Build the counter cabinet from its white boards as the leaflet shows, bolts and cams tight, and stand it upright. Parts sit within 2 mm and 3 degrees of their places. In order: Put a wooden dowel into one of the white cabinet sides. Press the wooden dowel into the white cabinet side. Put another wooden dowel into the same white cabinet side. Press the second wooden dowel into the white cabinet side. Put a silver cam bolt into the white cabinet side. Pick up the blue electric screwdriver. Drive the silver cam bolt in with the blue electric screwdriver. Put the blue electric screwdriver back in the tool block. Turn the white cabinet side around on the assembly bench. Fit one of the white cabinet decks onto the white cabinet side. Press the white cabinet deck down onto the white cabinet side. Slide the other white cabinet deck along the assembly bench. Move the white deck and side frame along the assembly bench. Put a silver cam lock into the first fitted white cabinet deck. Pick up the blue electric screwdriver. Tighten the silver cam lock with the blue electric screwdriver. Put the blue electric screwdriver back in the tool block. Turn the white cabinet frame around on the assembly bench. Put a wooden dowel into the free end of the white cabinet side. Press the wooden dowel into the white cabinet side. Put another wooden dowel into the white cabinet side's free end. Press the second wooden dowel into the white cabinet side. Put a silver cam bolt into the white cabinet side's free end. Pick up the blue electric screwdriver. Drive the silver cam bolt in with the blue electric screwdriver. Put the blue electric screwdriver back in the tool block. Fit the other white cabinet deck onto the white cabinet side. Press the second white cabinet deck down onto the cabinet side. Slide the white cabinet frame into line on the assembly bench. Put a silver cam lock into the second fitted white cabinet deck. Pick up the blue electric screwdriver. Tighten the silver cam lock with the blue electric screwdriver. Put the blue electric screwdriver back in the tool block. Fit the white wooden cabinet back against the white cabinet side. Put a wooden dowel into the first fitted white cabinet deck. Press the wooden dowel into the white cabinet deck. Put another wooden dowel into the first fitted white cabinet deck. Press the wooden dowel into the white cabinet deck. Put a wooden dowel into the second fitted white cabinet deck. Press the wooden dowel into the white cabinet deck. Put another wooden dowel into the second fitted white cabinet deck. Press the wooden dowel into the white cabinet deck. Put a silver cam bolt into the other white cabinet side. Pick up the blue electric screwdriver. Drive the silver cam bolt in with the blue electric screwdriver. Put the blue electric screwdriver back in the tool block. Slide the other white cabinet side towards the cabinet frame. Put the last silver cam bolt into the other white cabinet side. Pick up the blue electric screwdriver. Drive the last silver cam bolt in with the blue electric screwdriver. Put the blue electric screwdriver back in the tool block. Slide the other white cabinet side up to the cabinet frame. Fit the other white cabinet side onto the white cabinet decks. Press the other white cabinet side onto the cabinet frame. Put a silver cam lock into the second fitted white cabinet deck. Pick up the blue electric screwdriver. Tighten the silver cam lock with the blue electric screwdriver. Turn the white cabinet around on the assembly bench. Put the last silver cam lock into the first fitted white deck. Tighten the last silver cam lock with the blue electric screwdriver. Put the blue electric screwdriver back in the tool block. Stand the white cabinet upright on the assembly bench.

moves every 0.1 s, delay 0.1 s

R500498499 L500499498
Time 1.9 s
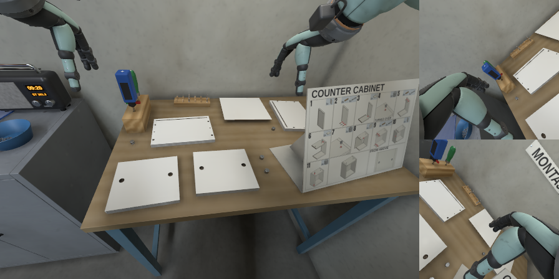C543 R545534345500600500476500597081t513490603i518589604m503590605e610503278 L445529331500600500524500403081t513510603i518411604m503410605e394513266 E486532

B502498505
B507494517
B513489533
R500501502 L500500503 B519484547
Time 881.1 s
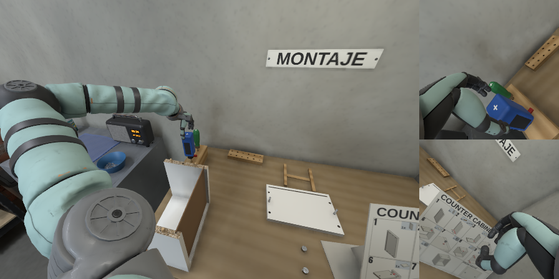C535 R615549264500600500537500593010t514524590i515555591m505537562e602506169 L475583399498600502466502406063t513498604i517423605m503423605e413525329 E547532

L545495500493521507500
L553506500493522507500
L555514499493521507500
L554518498494520506500
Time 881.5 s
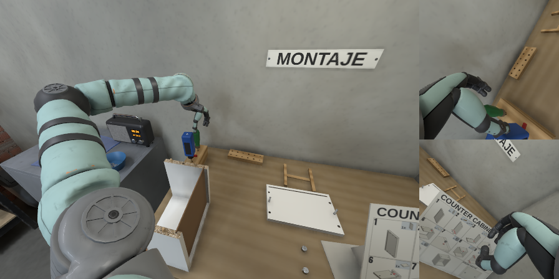C535 R615550264500600500537500593010t514524590i515555591m505537562e602506169 L495583399487599493439487421063t513498604i517423605m503423605e428533343 E547532

R499498497 L551522498494519505500
L549527497494518505500
L546531497495517505500
L544534498495517505500
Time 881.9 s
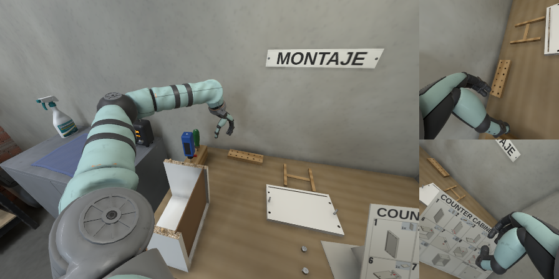C535 R615549264500600500537500593010t514524590i515555591m505537562e602506168 L517594399476596489422474444063t513498604i517423605m503423605e448543354 E547532

L541537499495516505500
L538540499495516505500
L530537499496515505500
L519529499498512504500
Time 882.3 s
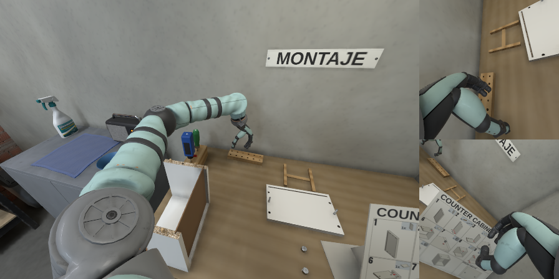C535 R615550264500600500537500593010t514524590i515555591m505537562e601506168 L534611398465593487413463468063t513498604i517423605m503423605e471555355 E547532

L508518499499507502500
L501507499
hold
hold
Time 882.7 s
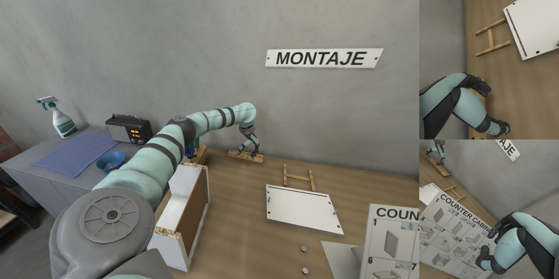C535 R615549264500600500537500593010t514524590i515555591m505537562e601506168 L537618398462592489411460476063t513498604i517423605m503423605e476559354 E547532

hold
hold
hold
hold
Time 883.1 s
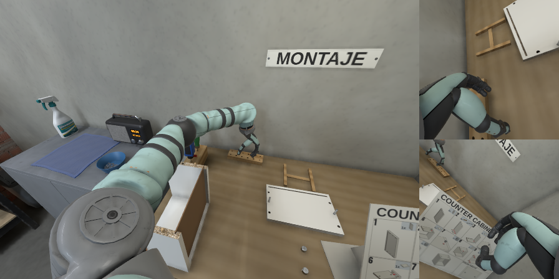C535 R615549264500600500537500593010t514524590i515555591m505537562e601506168 L537618398462592489411460476063t513498604i517423605m503423605e477559354 E547532

L498498500
hold
hold
hold
